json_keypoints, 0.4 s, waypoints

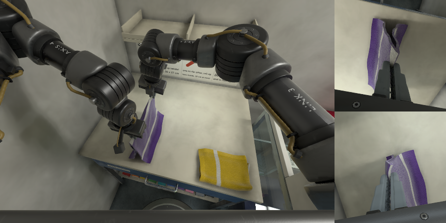R 613 72 343, 28 10 -95, -25 -95 -18, 4. L 392 131 343, 16 1 -99, 26 96 5, 4. Base. Head 0 52. Camera 126 0 830, 62 0 -78, 0 -100 0
{"right": {"points": [579.7, 59.2, 458.0, 616.2, 83.1, 345.6, 610.1, 60.2, 341.3]}, "left": {"points": [372.7, 129.9, 461.7, 395.6, 142.3, 343.9, 389.2, 119.2, 342.7]}, "base": [0.0, 0.0, 0.000], "head": [-0.001, 0.901]}

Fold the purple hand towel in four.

{"right": {"points": [581.0, 64.9, 489.9, 618.1, 90.3, 378.2, 613.1, 71.4, 374.0]}, "left": {"points": [375.1, 136.9, 494.0, 397.5, 149.6, 376.3, 392.2, 130.4, 374.9]}}
